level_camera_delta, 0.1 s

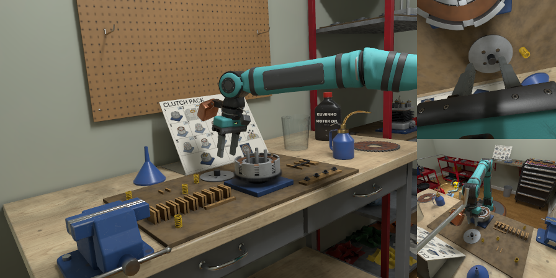R 39 262 1117, -19 98 10, -77 -8 -63, 44. Camera 361, -1 19 98, 100 8 0

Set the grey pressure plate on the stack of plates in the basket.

R471523518490512483500
